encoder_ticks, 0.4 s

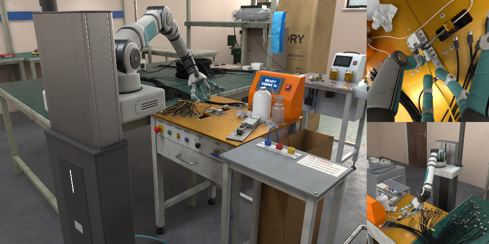R joints -22 65 60 -32 73 -45, 696 119 849, -2 -56 -83, 14 82 -56, 26, tips 0 -21 146, 113 -36 129, 13 17 146, -13 17 146, -113 -37 129. Torso joints 674. Base. Camera -571 -832 1277, 71 62 -33, 66 -75 -1
1797,2783,2733,1680,2884,1539,26,0,-21,146,113,-36,129,13,17,146,-13,17,146,-113,-37,129,674,0,0,2048

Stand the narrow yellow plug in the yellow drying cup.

1797,2829,2667,1663,2911,1530,26,0,-21,146,112,-37,129,13,18,146,-13,17,146,-113,-37,129,674,0,0,2048
